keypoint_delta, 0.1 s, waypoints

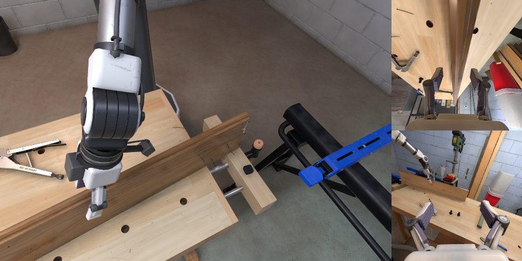R -775 238 432, 69 7 -72, -69 -25 -68, 96. L -188 455 166, -37 90 -23, 53 0 -85, 60. Camera 1388, 4 80 59, 100 -5 0

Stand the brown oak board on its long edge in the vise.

R500500500500500500500500500 L495511498482500531523501467
